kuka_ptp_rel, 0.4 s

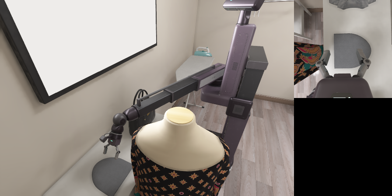R joints -68 236 236 18 -55 151, 408 1001 985, -2 62 -78, 100 2 0, 64. Torso joints 638. Camera -39 1335 1654, 44 -73 -53, -87 -49 -5

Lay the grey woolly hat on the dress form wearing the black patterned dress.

SET_torso({t1 -39.9})
